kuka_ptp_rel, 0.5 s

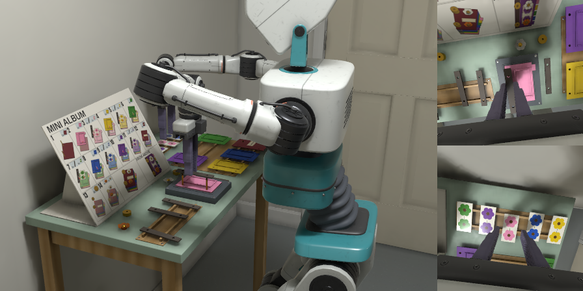R joints 87 37 -85 58 86 -91 25, 597 -328 40, 0 0 -100, -8 -100 0, 52. L joints 110 14 -107 107 -74 74 -97, 372 11 69, 0 0 -100, -8 -100 0, 17. Torso joints 295. Base. Camera -188 1409 728, 30 -88 -36, -95 -32 0

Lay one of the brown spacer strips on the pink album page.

L: PTP_REL {A1 -0.86, A2 -0.11, A3 -0.60, A4 -0.07, A5 -0.97, A6 -0.61, A7 -0.40}
L: GRIP(13.4)
